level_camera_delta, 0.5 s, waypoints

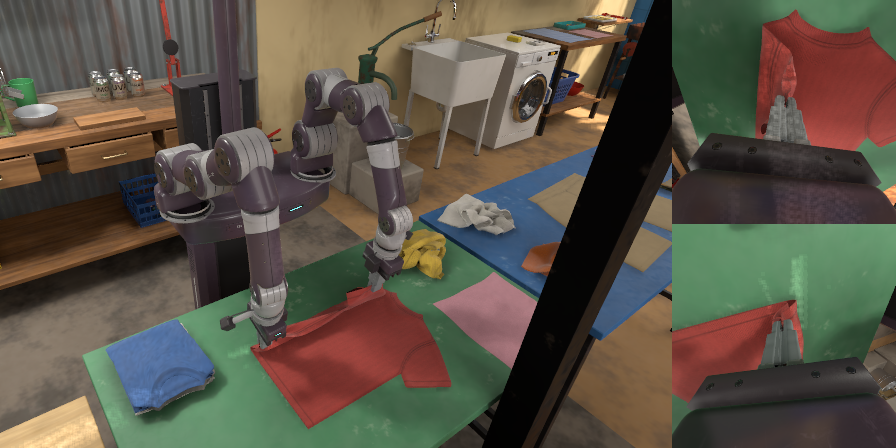R -117 860 800, -9 96 26, -58 -26 77, 2. L 150 811 964, -10 99 13, 60 16 -79, 3. Base. Camera 1709, 3 55 84, 100 -6 0

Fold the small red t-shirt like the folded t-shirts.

R514512484509501501498 L534542454510500508497 B500500500
